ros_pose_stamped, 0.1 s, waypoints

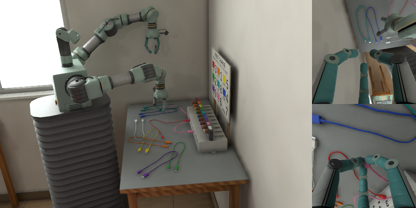R 568 19 56, 1 -1 -100, 91 -41 2, 6, tips 0 -9 142, 11 5 144, -12 5 144. L 600 179 406, 0 0 -100, 0 -100 0, 30, tips 0 23 147, 20 -11 147, -20 -11 147. Camera -118 -1737 902, 32 86 -39, 93 -37 -7
right_pose: {position: {x: 0.5680, y: 0.0188, z: 0.0558}, orientation: {x: 0.841, y: 0.541, z: 0.004, w: 0.007}}
right_gripper: {position: 0.0062}
right_thumb: {thumb_x: 0.0000, thumb_y: -0.0087, thumb_z: 0.1422}
right_index: {index_x: 0.0109, index_y: 0.0052, index_z: 0.1438}
right_middle: {middle_x: -0.0115, middle_y: 0.0046, middle_z: 0.1439}
left_pose: {position: {x: 0.5999, y: 0.1789, z: 0.4065}, orientation: {x: 1.000, y: 0.000, z: -0.001, w: 0.000}}
left_gripper: {position: 0.0296}
left_thumb: {thumb_x: 0.0000, thumb_y: 0.0228, thumb_z: 0.1469}
left_index: {index_x: 0.0196, index_y: -0.0113, index_z: 0.1467}
left_middle: {middle_x: -0.0199, middle_y: -0.0115, middle_z: 0.1466}

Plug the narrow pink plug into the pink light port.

right_pose: {position: {x: 0.5655, y: -0.0542, z: 0.0972}, orientation: {x: 0.652, y: 0.756, z: -0.042, w: -0.038}}
right_gripper: {position: 0.0023}
right_thumb: {thumb_x: 0.0000, thumb_y: -0.0077, thumb_z: 0.1422}
right_index: {index_x: -0.0100, index_y: 0.0013, index_z: 0.1319}
right_middle: {middle_x: 0.0105, middle_y: 0.0017, middle_z: 0.1319}
left_pose: {position: {x: 0.5995, y: 0.1778, z: 0.4068}, orientation: {x: 1.000, y: 0.000, z: 0.000, w: 0.000}}
left_gripper: {position: 0.0305}
left_thumb: {thumb_x: 0.0000, thumb_y: 0.0239, thumb_z: 0.1462}
left_index: {index_x: 0.0202, index_y: -0.0118, index_z: 0.1467}
left_middle: {middle_x: -0.0201, middle_y: -0.0118, middle_z: 0.1467}
